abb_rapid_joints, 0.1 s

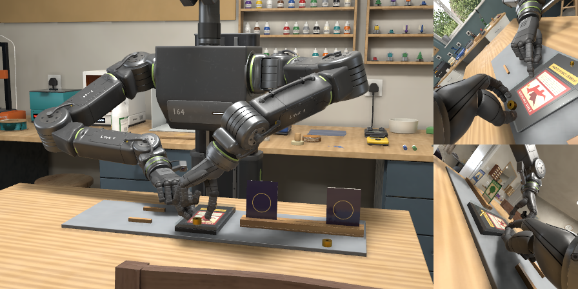R joints 60 29 -92 115 1 -47 69, 459 85 5, 32 32 -89, 63 63 45, 0, tips 28 65 79, 24 92 102, 4 34 54, -8 32 50, -19 31 46. L joints 94 44 -111 82 127 -51 -60, 554 165 44, 0 2 -100, -15 99 2, 26, tips 13 -20 104, 20 -58 105, 6 -58 105, -8 -34 55, -18 -32 50. Torso joints 677. Base. Camera 1484 536 354, -93 -33 -17, -34 94 0
T_ROB_R: MoveAbsJ [59.6,28.5,-92.4,114.9,1.3,-46.7,69.3], vmax, fine, tool0;
T_ROB_R: g_MoveTo 0.0;
T_ROB_R: Set_thumb [27.7,65.5,79.5];
T_ROB_R: Set_index [23.7,91.8,102.1];
T_ROB_R: Set_middle [4.3,34.0,53.8];
T_ROB_R: Set_ring [-8.0,31.9,49.7];
T_ROB_R: Set_little [-18.6,31.2,46.0];
T_ROB_L: MoveAbsJ [94.4,43.7,-110.5,82.3,127.5,-50.7,-60.1], vmax, fine, tool0;
T_ROB_L: g_MoveTo 25.6;
T_ROB_L: Set_thumb [13.0,-20.0,104.2];
T_ROB_L: Set_index [20.3,-58.2,105.4];
T_ROB_L: Set_middle [5.7,-58.2,105.1];
T_ROB_L: Set_ring [-8.3,-33.9,54.7];
T_ROB_L: Set_little [-18.3,-32.3,49.7];
Set_torso [677.2];
Set_base [0.0,0.0,0.0];

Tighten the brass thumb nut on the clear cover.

T_ROB_R: MoveAbsJ [60.1,28.1,-93.0,114.2,2.7,-47.1,68.7], vmax, fine, tool0;
T_ROB_R: Set_thumb [27.3,66.1,79.1];
T_ROB_R: Set_index [22.5,77.8,105.2];
T_ROB_R: Set_middle [4.3,34.0,53.7];
T_ROB_R: Set_ring [-8.2,31.4,50.4];
T_ROB_R: Set_little [-18.5,31.2,45.9];
T_ROB_L: MoveAbsJ [107.6,45.0,-128.6,96.2,112.1,-27.6,-17.1], vmax, fine, tool0;
T_ROB_L: g_MoveTo 26.0;
T_ROB_L: Set_thumb [13.5,-19.5,103.9];
T_ROB_L: Set_index [20.3,-57.6,105.4];
T_ROB_L: Set_middle [5.9,-57.5,105.1];
T_ROB_L: Set_ring [-8.3,-34.0,55.7];
T_ROB_L: Set_little [-17.9,-32.4,49.3];
Set_base [-0.1,0.0,0.0];
